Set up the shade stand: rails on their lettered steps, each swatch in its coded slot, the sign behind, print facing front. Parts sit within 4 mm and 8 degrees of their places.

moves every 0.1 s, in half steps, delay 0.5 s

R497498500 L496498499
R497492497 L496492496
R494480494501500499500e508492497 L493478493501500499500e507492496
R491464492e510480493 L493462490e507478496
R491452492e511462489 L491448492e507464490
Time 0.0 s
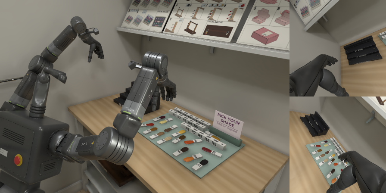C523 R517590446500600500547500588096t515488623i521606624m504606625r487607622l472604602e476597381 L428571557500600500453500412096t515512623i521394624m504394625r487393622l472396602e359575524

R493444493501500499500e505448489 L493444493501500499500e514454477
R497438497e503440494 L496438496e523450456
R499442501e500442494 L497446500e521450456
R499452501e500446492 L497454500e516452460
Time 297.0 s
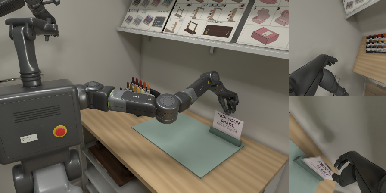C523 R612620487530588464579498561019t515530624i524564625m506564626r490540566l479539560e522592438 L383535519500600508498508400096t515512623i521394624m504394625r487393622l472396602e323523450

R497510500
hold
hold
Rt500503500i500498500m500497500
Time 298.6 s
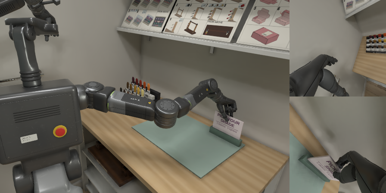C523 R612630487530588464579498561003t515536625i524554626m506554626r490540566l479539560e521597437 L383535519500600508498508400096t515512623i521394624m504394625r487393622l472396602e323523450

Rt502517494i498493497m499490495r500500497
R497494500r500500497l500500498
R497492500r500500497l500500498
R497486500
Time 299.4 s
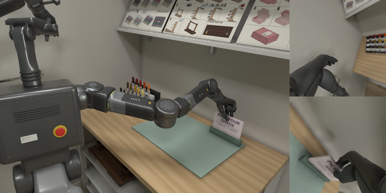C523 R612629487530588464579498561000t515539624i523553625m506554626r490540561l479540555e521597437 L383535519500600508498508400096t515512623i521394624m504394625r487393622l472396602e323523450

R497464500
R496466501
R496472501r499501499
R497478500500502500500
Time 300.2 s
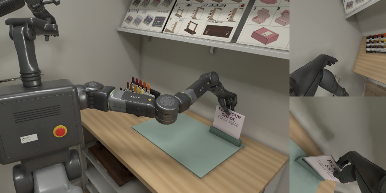C523 R612620487530588464579498561000t515539624i523554625m506553626r490542557l478542551e522593437 L383535519500600508498508400096t515512623i521394624m504394625r487393622l472396602e323523450

R479464522
R460452542500498500500t501517493r500501500
R440450562
R423450582499498499500
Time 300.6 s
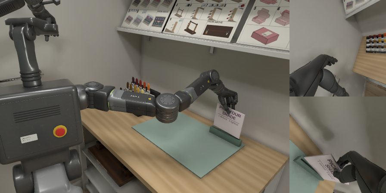C523 R612619487529588464580498560000t515539624i523554625m506553626r490542556l478542551e522592438 L383535519500600508498508400096t515512623i521394624m504394625r487393622l472396602e323523450

R412454593499498499500
R408462597497498500500
R407472599
R404476602499498501500e509490565
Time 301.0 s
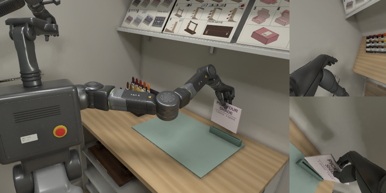C523 R607612492529588464579498561000t515539624i523554625m506553626r490543556l478542551e522589438 L383535519500600508498508400096t515512623i521394624m504394625r487393622l472396602e323523450

R402480600499496501500t500516494
R404482602
R402486603499498499500
R402486603499498499500
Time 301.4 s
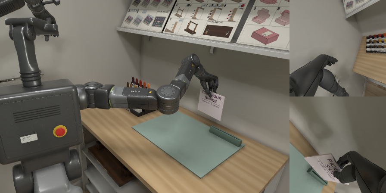C523 R590604510531588463579498562000t515539624i523554625m505553626r490543556l478542551e524585443 L383535519500600508498508400096t515512623i521394624m504394625r487393622l472396602e323523450

R401488605497496500500
R404488602497496500500
R404488602
R404486602499498499500
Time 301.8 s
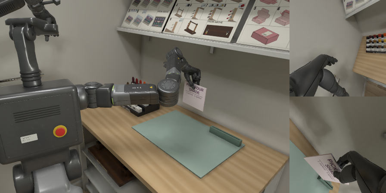C523 R571601530531588463577499563000t515539624i523554625m505553626r490543556l478542551e525582456 L383535519500600508498508400096t515512623i521394624m504394625r487393622l472396602e323523450

R404488602499498499500
R402488600497496500500
R404488599
R404490599e424516613
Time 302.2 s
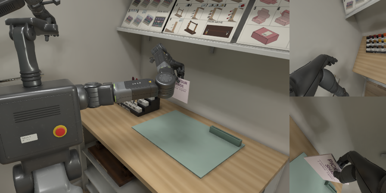C523 R552599550532587463576500565000t515539624i523554625m505553626r490543556l478542551e523581475 L383535519500600508498508400096t515512623i521394624m504394625r487393622l472396602e323523449

R407490596499498499500e419498597
R409490593
R412496587500496497500
R423502576
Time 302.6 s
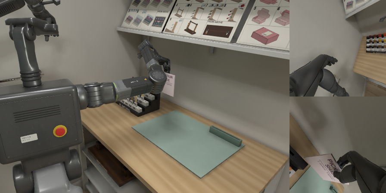C523 R533597570533587462575501566000t515539624i523554625m505553626r490543556l478542551e515585499 L383535519500600508498508400096t515512623i521394624m504394625r487393622l472396602e323523449

R437504562
R457504542
R472500526
R486498512
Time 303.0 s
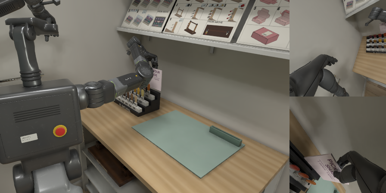C523 R515596589533586462574501567000t515539624i523554625m505553626r490543556l478542551e498586520 L382535520500600508498508400096t515512623i521394624m504394625r487393622l472396602e323523449

R493496502
hold
hold
hold
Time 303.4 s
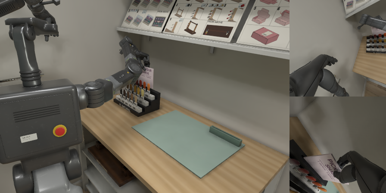C523 R503597601534586462574501568000t515539624i523554625m505553626r490543556l478542551e483584531 L382535520500600508498508400096t515512623i521394624m504394625r487393622l472396602e323523449

hold
hold
R500496494
R501496493t499516494m500491496
hold
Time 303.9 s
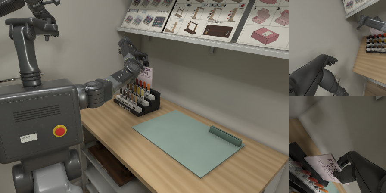C523 R502597602535586462573500568000t515539624i523554625m505553626r490543556l478542551e480583532 L383535520500600508498508400096t515512623i521394624m504394625r487393622l472396602e323523449

hold
hold
R499498499
R500500500501502496500
R501502499501502493500
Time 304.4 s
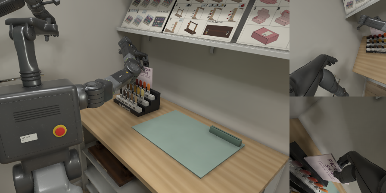C523 R502597602535586462573500568000t515539624i523554625m506553626r490543556l478542551e481584532 L382535520500600508498508400096t515512623i521394624m504394625r487393622l472396602e323523449

R500502497
R500502497
R500504497
R499504496
R497504497
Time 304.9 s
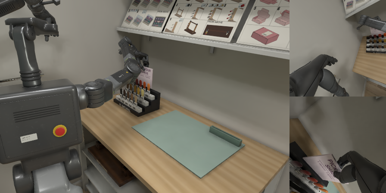C523 R502597602535586462574500568000t514539624i523554625m506553626r490543556l478542551e481584532 L382535520500600508498508400096t515512623i521394624m504394625r487393622l472396602e323523449

R497504497
R499506499
R500506497501500501500
R500508494
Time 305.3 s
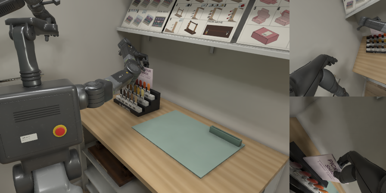C523 R503599602537585462574498567000t514539624i523554625m506553626r490543556l478542551e481585532 L382535520500600508498508400096t515512623i521394624m504394625r487393622l472396602e323523449

R501508493503500503500
R501508493
R503506494503500503500
R500508494504500501500
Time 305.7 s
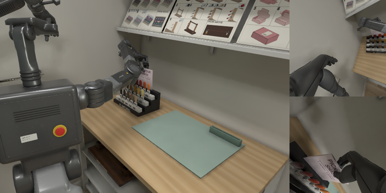C523 R502600602537585462574498567000t514539624i523554625m506553626r490543556l478542551e481586531 L382535520500600508498508400096t515512623i521394624m504394625r487393622l472396602e323523449

R500508494
R500508494501500501500
R500508497
R500506497
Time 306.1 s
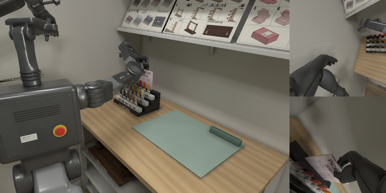C523 R503603602536586463574498567000t514539624i523554625m506553626r490543556l478542551e483587530 L382535520500600508498508400096t515512623i521394624m504394625r487393622l472396602e323523449

R499502499
hold
hold
R499496496
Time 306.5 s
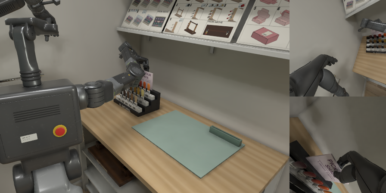C523 R503605602535587465574497567000t514539624i523554625m506553626r490543556l478542551e485589529 L382535520500600508498508400096t515512623i521394624m504394625r487393622l472396602e323523449

hold
hold
Rt500512496i499495498m499492496
Rt500504499i500498500m500497499
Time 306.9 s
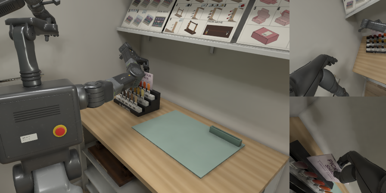C523 R503606602534587465574498567000t514539624i523554625m506553626r490543556l478542551e485589529 L382535520500600508498508400096t515512623i521394624m504394625r487393622l472396602e323523449

Rt500499500i500501500m500501500
Rt500499500i500501500
Rt500499500i500502500m500502500
Rt500498500i500503500m500502500
Rt500495500i500506500m500507500r500499501l500499501
Rt500494500i500506500m500509499r500500503
